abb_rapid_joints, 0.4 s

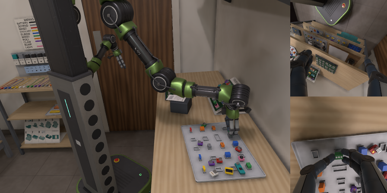R joints 78 29 62 34 -106 67, 246 -729 39, -3 -4 -100, -76 -65 5, 13, tips 0 -16 144, 12 14 146, -12 15 146. L joints 6 -3 130 0 -100 -132, 441 188 187, 0 -48 -88, 68 64 -35, 126, tips 0 75 145, 12 -74 147, -12 -74 147. Torso joints 671. Base. Camera -617 -991 679, 66 61 -44, 64 -76 -10
T_ROB_R: MoveAbsJ [77.8,28.7,61.7,34.0,-106.5,66.8], vmax, fine, tool0;
T_ROB_R: g_MoveTo 13.3;
T_ROB_R: Set_thumb [0.0,-15.9,144.4];
T_ROB_R: Set_index [11.5,14.4,146.0];
T_ROB_R: Set_middle [-11.5,14.5,146.4];
T_ROB_L: MoveAbsJ [5.7,-3.3,129.7,-0.2,-100.5,-131.7], vmax, fine, tool0;
T_ROB_L: g_MoveTo 126.1;
T_ROB_L: Set_thumb [0.0,75.2,145.4];
T_ROB_L: Set_index [11.5,-74.1,146.5];
T_ROB_L: Set_middle [-11.5,-74.1,146.5];
Set_torso [670.9];
Set_base [0.0,0.0,0.0];

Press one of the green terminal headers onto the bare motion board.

T_ROB_R: MoveAbsJ [75.1,20.4,79.7,36.4,-109.4,75.4], vmax, fine, tool0;
T_ROB_R: g_MoveTo 0.4;
T_ROB_R: Set_thumb [0.0,-7.7,141.3];
T_ROB_R: Set_index [11.5,8.1,143.9];
T_ROB_R: Set_middle [-11.5,7.2,144.0];
Set_base [0.1,0.0,0.0];
